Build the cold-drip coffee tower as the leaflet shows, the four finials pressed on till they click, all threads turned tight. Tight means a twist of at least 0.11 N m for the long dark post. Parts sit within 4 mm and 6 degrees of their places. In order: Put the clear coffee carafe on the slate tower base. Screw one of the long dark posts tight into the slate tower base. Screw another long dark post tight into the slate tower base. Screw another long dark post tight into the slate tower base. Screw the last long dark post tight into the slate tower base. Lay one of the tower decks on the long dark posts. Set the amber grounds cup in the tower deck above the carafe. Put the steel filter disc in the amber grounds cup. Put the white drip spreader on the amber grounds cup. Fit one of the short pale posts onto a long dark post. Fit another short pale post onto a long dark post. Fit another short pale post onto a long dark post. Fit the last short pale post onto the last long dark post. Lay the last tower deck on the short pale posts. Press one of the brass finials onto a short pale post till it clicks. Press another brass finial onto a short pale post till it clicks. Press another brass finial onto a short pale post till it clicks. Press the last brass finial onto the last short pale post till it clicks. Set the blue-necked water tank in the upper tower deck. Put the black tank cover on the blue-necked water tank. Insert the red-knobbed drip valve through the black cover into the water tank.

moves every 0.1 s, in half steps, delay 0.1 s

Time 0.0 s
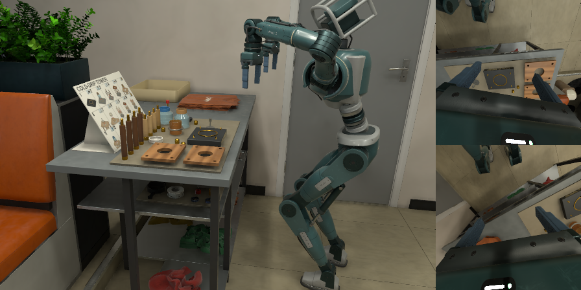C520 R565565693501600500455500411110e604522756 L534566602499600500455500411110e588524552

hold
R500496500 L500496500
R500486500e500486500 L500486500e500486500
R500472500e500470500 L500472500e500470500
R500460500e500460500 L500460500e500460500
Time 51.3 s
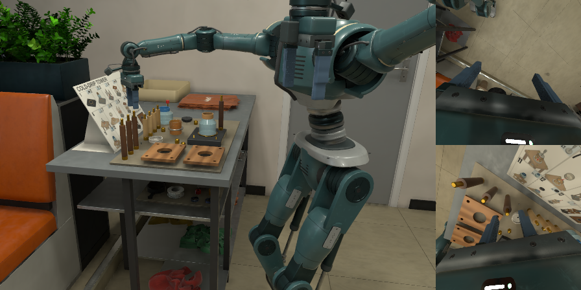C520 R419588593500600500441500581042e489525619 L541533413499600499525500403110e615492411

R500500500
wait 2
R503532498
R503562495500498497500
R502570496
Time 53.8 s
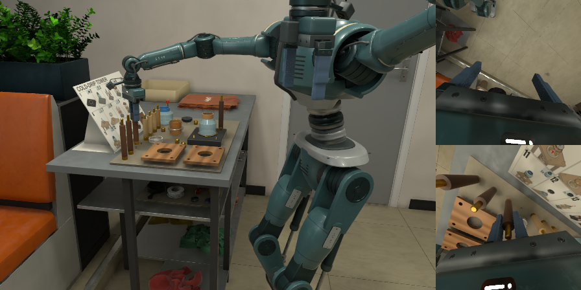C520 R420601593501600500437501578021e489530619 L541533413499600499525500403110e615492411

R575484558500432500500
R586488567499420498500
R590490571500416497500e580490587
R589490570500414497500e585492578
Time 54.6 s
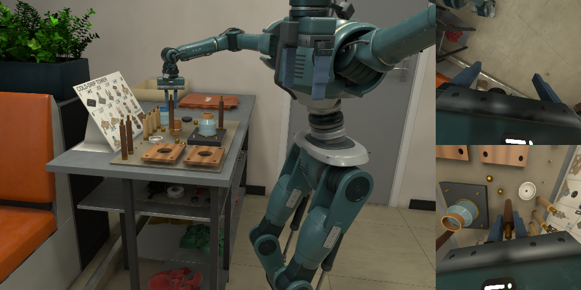C520 R455595621499600500403499475021e522526654 L541533413499600500525500403110e616491411

R587492571500416497500
R581494566502422499500e601512524
R572498558500430500500e591516515
R554506542500448500500
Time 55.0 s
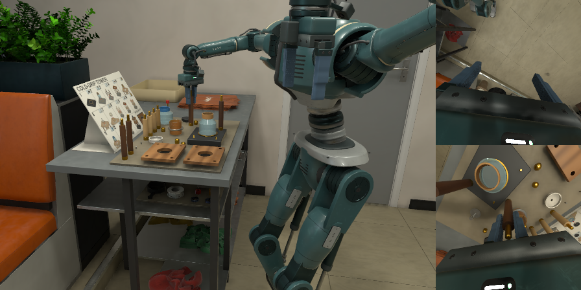C520 R474593636499600501437500423021e545528662 L541533413499600499525500403110e615492411

R533514525502468499500
R514512512
hold
R500500500500500500500
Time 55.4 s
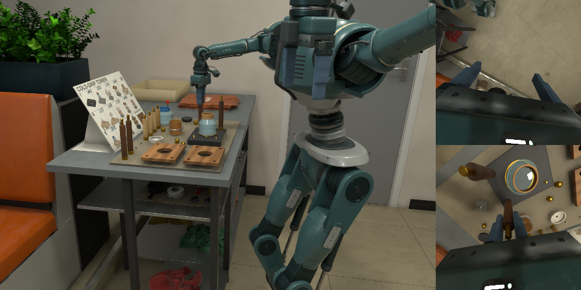C520 R482595643500600501460501408021e555529663 L541533413499600499525500403110e616492411

hold
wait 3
R500500503
R497502505499500498500
R493504508
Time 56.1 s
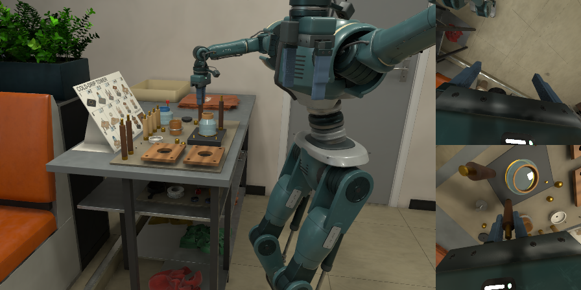C520 R482595643500600501460501408021e554529663 L541533413499600499525500403110e616492411

R497506505
R498508501
R500510500
R500510500
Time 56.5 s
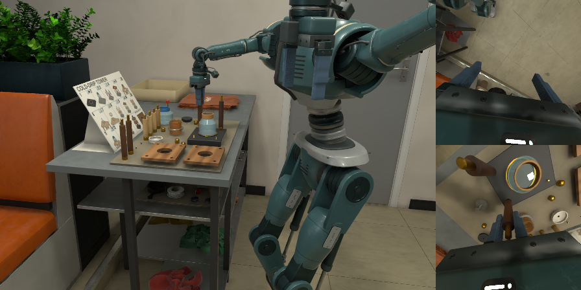C520 R481596644500600500460500408021e553529663 L541533413499600499525500403110e616492411

R500508500
R500508500
R500506500
R500500500
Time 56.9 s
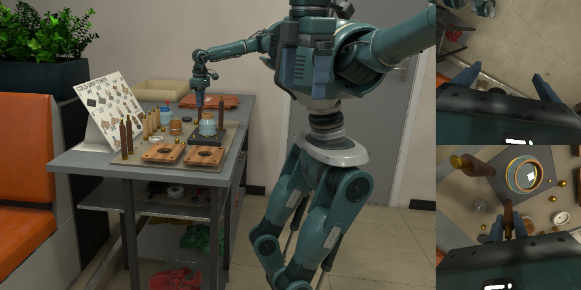C520 R481599644500600500460500408021e553529663 L541533413499600499525500403110e616492411

hold
hold
hold
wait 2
R498500501498546501500
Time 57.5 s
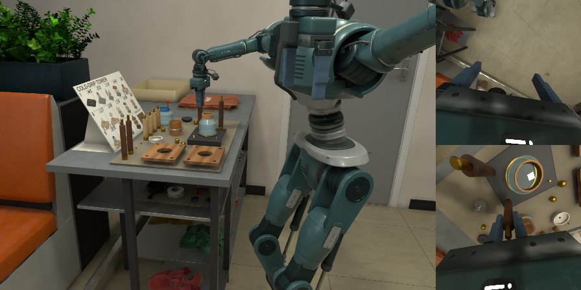C520 R481599644500600500460500408021e553529663 L541533413499600499525500403110e616492411

R498500501498592501500
R498500501500608500500
R498500501498608501500e502504499
R498500501498608501500
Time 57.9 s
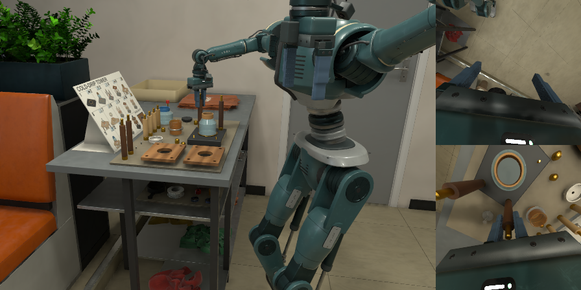C520 R481599644500600500418500443021e553528663 L541533413499600499525500403110e616492411

R498500501498608501500
R498500501498610501500e502504499
R498500501498610501500
R498500501498610501500
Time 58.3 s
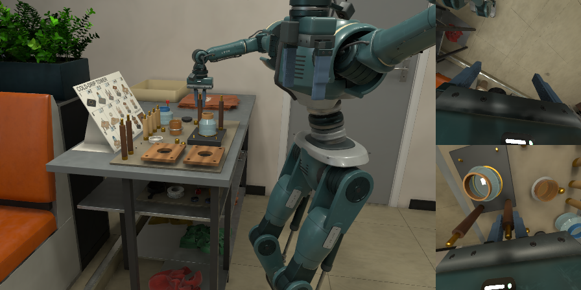C520 R481599644500600500403500523021e553529663 L541533413499600499525500403110e616492411

R498498501498610501500
R498498501498610501500e504504499
R498498501498610501500
R498498501498608501500
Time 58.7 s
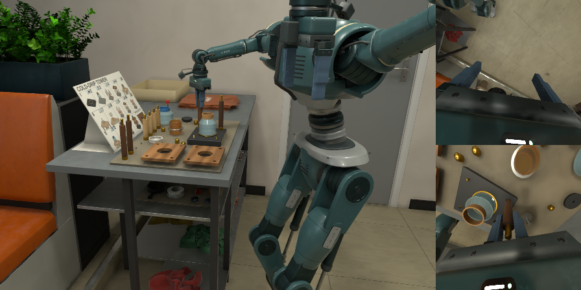C520 R481599644500600500452500588021e553529663 L541533413499600499525500403110e615492411

R498498501500610500500e502506499
R498498501500610500500
R498498501501608502500
R498498501501608502500
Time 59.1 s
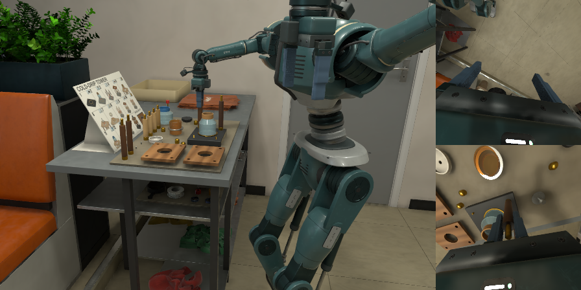C520 R481599644500600500543500590021e553530663 L541533413499600499525500403110e616492411

R498498501500610500500
R498498501500608500500e499506498
R498498501500608500500
R498498501500610500500
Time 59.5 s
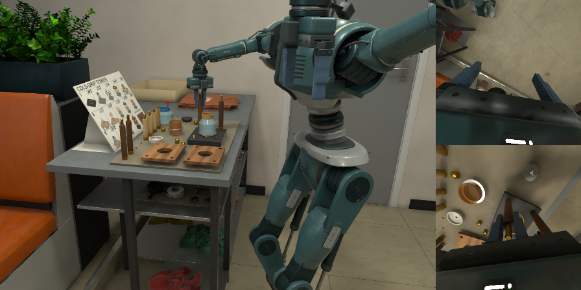C520 R481599644500600500592500539021e553530663 L541533413499600499525500403110e616492411

R500498500500610500500
R500498500500610500500e499506498
R498498501500602500500
R498498501500562500500
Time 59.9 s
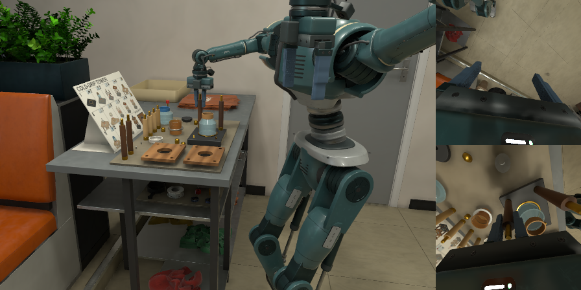C520 R481599644500600500586500449021e553530663 L541533413499600499525500403110e615492411

R498498501500522500500
hold
hold
R500500500500500500500
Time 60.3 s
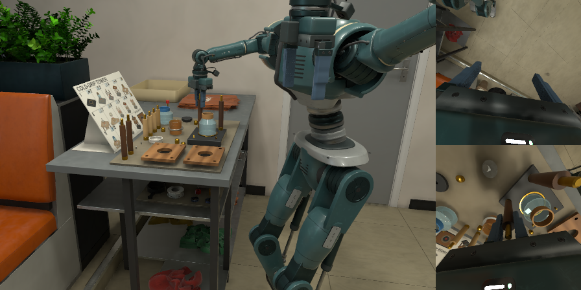C520 R481599644500600500574500433021e553530663 L541533413499600499525500403110e615492411

hold
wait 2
R500498500500496500510
R498498501500486500500
R498498501500448500500
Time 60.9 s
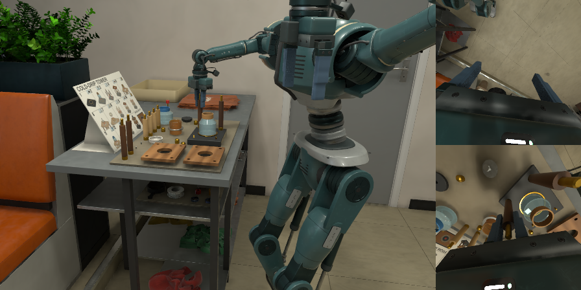C520 R481598644500600500576500435026e553530663 L541533413499600499525500403110e615492411

R500500500500408500500
R502502499500390500500e499504498
R500500500500388500500
R500500500500388500500
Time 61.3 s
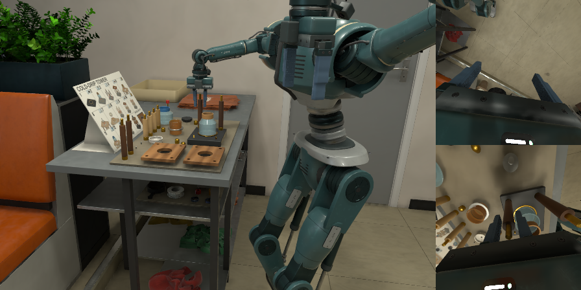C520 R481599644500600500600500498031e553530663 L541533413499600499525500403110e615491411

R500500500500388500500
R499500498500388500500e500500500
R500500500500388500500
R500500500500386500500
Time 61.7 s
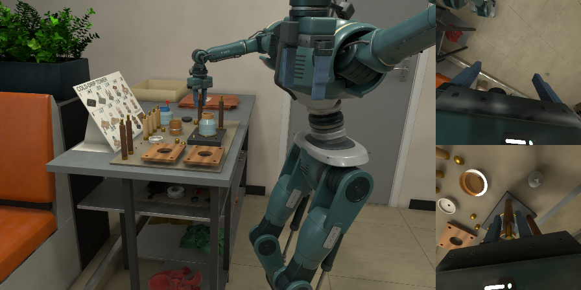C520 R481599644500600500558500582031e553529663 L541533413499600499525500403110e615492411

R500500500500386500500e502504499
R500500500500388500500
R500500500500388500500
R500500500500388500500
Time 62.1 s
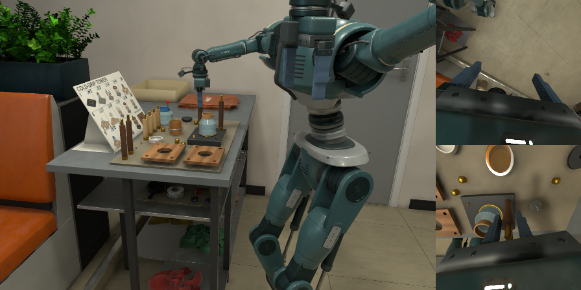C520 R481599644501600500486500599031e553530663 L541533413499600499525500403110e615492411

R500500500500388500500e502504499
R500500500500386500500
R500500500500386500500
R502500499499386498500
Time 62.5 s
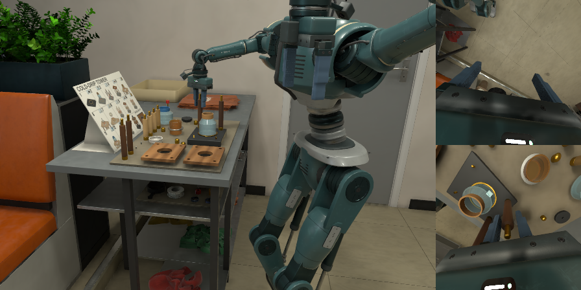C520 R481599644500600501415500553031e553529663 L541533413499600499525500403110e616491411

R500500500499386498500
R498500501500388500500e502504499
R500500500500386500500
R501500502500388500500
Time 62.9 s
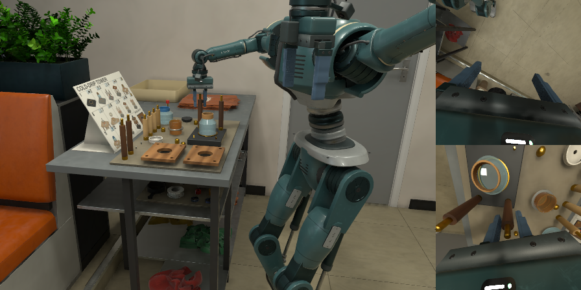C520 R481598644500600500404500470031e553529663 L541533413499600499525500403110e616491411

R500500500500386500500
R500500500500386500500e499504498
R500500500500394500479
R500500500500434500500
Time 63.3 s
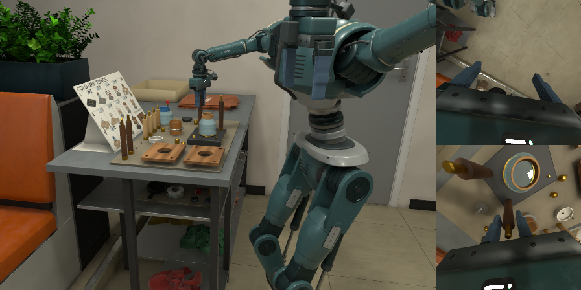C520 R481599644500600500469500405025e553529663 L541533413499600499525500403110e615492411

R500500500500482500475
R501500502500544500500
R501500502500592500500
R500500500500610500500e499504498
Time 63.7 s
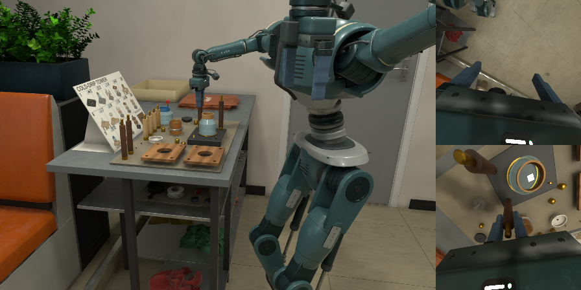C520 R481599644500600500456500410021e553528663 L541533413499600499525500403110e616492411

R500500500500614500500
R500500500500616500500
R500500500500614500500e499504498
R500500500500614500500
